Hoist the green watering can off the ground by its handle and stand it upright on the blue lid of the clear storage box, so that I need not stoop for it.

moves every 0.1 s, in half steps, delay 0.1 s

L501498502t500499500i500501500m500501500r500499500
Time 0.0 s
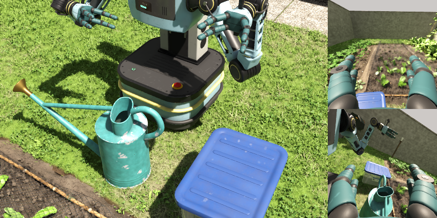C541 R441678584579507440448457426112t519434631i519566631m481566631r481434631e409720678 L540644493445507417417499555112t519566631i519434631m481434631r481566631e573714557

R497496504 L494498501501502497500t500488500i500512500m500512500r500488500
R492492507 L481498499502504495500
R483484514 L456496499505508488500t500489500i500511500m500511500r500489500
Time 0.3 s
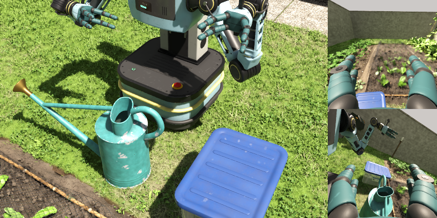C541 R441678584579507440448457426112t519434631i519566631m481566631r481434631e408720678 L540644493445508417417500555105t519560632i519439632m481439632r481561632e574714556

R470476524 L428496501508514482500t500489500i500511500m500511500r500489500
R456464531 L404498505511520474500t500489500i500511500m500511500r500489500
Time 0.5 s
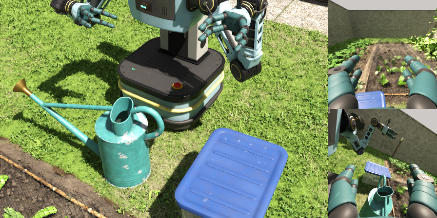C541 R439677585580507440448457426112t519434631i519566631m481566631r481434631e408719678 L536644493443510418418501557092t519554631i519446631m481446631r481554631e575711554

R444454540 L389502511513524470500t500489500i500511500m500511500r500489500
R437448544 L384508518513528465500t500498500i500504500m500504500r500496500
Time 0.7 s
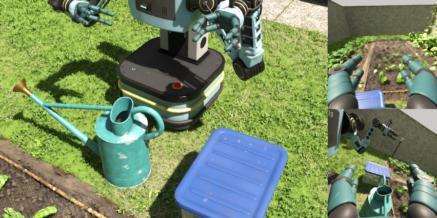C541 R436674588579507440448457426112t519434631i519566631m481566631r481434631e406718679 L529644493440517422421505561078t519546631i519452631m481452631r481548631e578706551

R435444547 L386514526512530464500t500489499i500517499m500517499r500483499
R433444548 L392524536512532464500t500497500i500505500m500505500r500495500
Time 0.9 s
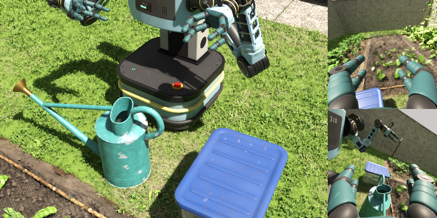C541 R431670591579507440448457426112t519434631i519566631m481566631r481434631e405716679 L519645495437525427427510567072t519544631i519455631m481455631r481545631e581700548

R435444547 L398530542512534464500t500487498i500518498m500518498r500482498
R439450543 L404538550511534462500t500503500i500496500m500496500r500504500
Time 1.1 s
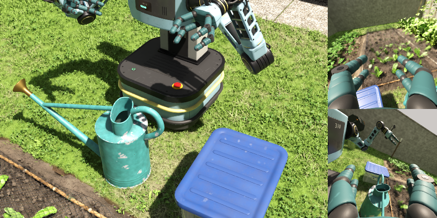C541 R425666595579507440448457426112t519434631i519566631m481566631r481434631e402714679 L511647497434534433433515573059t519538631i519463631m481463631r481537631e583693545

R448456538 L407544556509534463500
R459466529 L412552560508534461500
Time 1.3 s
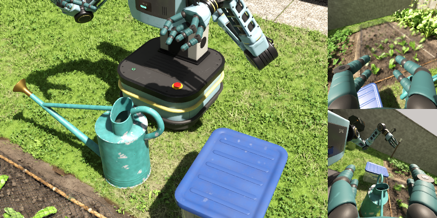C541 R421662598579507440448457426112t519434631i519566631m481566631r481434631e400713679 L503650501432542440442519579054t519536631i519466631m481466631r481534631e584687543

R472474520 L415556565507534462500
R484484513 L417562569507534462500
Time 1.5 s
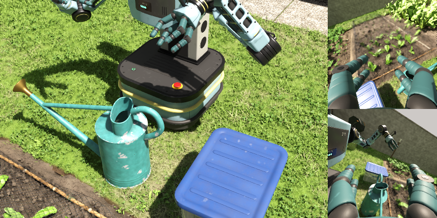C541 R417660600579507440448457426112t519434631i519566631m481566631r481434631e399711679 L496654506432550447451523584064t519541631i519460631m481460631r481540631e584682541

L416566571506532460500
R497496504 L412572573503532460500
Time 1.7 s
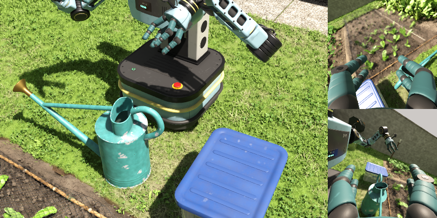C541 R416658601579507440448457426112t519434631i519566631m481566631r481434631e399711679 L490659511433558453461526588066t519541631i519459631m481459631r481541631e580680538

L412574576500532459500
L412578576500532459500
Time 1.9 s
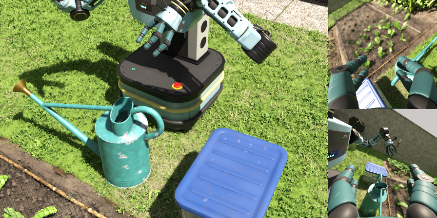C541 R416658601579507440448457426112t519434631i519566631m481566631r481434631e399711679 L483665516437566459471529591066t519541631i519459631m481459631r481541631e573680534

L413580575497530458500
L413584575497528458500
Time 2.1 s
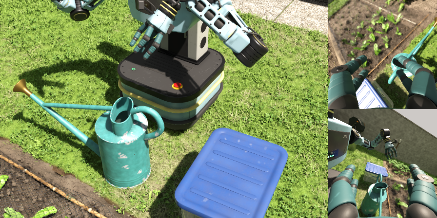C541 R416658601580507440448457426112t519434631i519566631m481566631r481434631e399711679 L476671522441572464482531593066t519541631i519459631m481459631r481541631e564681531

L413586575495526457500e385492477
L414588572495526457500e390482483
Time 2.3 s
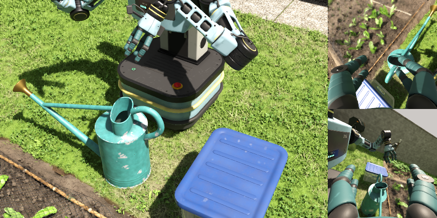C541 R416658601580507440448457426112t519434631i519566631m481566631r481434631e399711679 L470678528447579468493533594066t519541631i519459631m481459631r481541631e555681529

L414590568495524457500e393470488
L417592564492524456500e396464493
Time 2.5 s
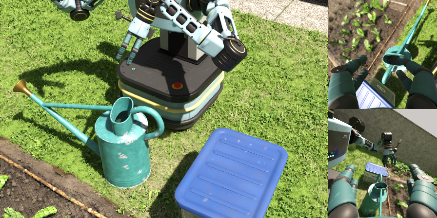C541 R416658601580507440448457426112t519434631i519566631m481566631r481434631e399711679 L463685533455584470503535594066t519541631i519459631m481459631r481541631e546679528

L418594559492522456500e387462503
L421594555490522457500e384472513
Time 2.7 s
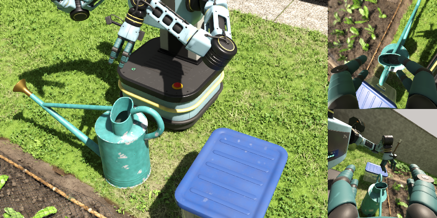C541 R416658601580507440448457426112t519434631i519566631m481566631r481434631e399711679 L455694539466589471515536592066t519541631i519459631m481459631r481541631e538676527

L422596550489520456500e384472521
L427596545489520456500e380476531
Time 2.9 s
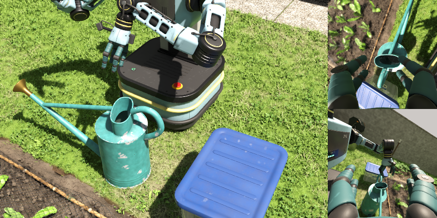C541 R416658601580507440448457426112t519434631i519566631m481566631r481434631e399711679 L450700542473591470523536590066t519541631i519459631m481459631r481541631e528674529

L430596539488518457500
L437594530488518457500
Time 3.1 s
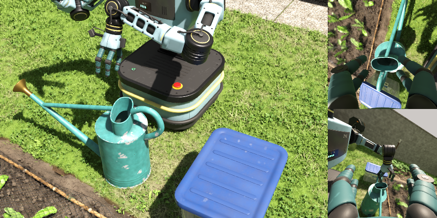C541 R416658601580507440448457426112t519434631i519566631m481566631r481434631e398711679 L443710546485594468534535587066t519541631i519459631m481459631r481541631e519672531

L444592522486516458500
L457584512488514461500
